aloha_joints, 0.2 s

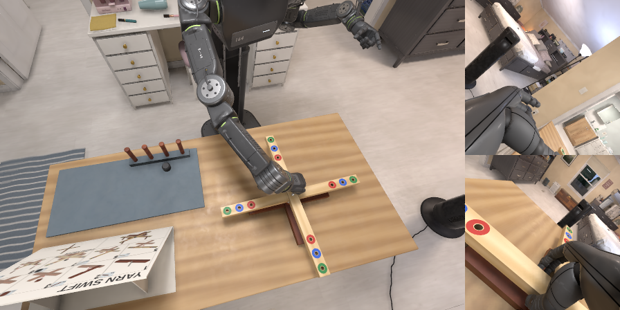R joints 71 16 -65 28 103 -71 -76, 656 -142 70, -1 3 -100, 22 98 3, 34, tips 13 15 104, 20 62 106, 5 62 106, -9 36 47, -18 35 43. L joints -37 19 55 139 91 -44 63, 352 366 268, 67 -74 3, -74 -65 19, 61, tips 13 11 103, 13 -89 104, 5 -37 62, -8 -34 56, -18 -33 50. Torso joints 739. Base. Camera 799 -442 767, -43 23 -88, 45 89 1
[-0.647, 0.340, 0.965, 2.434, 1.591, -0.768, 1.103, 0.75, 0.013, 0.011, 0.103, 0.013, -0.089, 0.104, 0.005, -0.037, 0.062, -0.008, -0.034, 0.056, -0.018, -0.033, 0.050, 1.243, 0.280, -1.141, 0.497, 1.790, -1.244, -1.325, 0.42, 0.013, 0.015, 0.104, 0.020, 0.062, 0.106, 0.005, 0.062, 0.106, -0.009, 0.036, 0.047, -0.018, 0.035, 0.043, 0.739, 0.000, 0.000, 0.000]

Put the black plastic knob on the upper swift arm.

[-0.647, 0.340, 0.965, 2.434, 1.592, -0.768, 1.103, 0.75, 0.013, 0.010, 0.103, 0.013, -0.089, 0.104, 0.005, -0.037, 0.062, -0.008, -0.034, 0.055, -0.018, -0.032, 0.050, 1.243, 0.280, -1.141, 0.498, 1.790, -1.243, -1.324, 0.56, 0.013, 0.010, 0.104, 0.020, 0.067, 0.106, 0.005, 0.067, 0.106, -0.009, 0.035, 0.051, -0.018, 0.034, 0.047, 0.738, 0.000, 0.000, 0.000]
